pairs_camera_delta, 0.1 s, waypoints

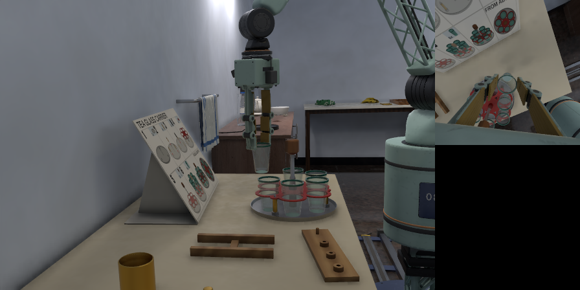R 125 -16 1254, 4 98 18, 69 -16 71, 57. Camera 358, -4 -99 -16

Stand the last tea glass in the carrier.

position x=+8 y=+2 z=-51 rotation rx=-1.3 ry=-1.0 rz=-0.5 grip=-2
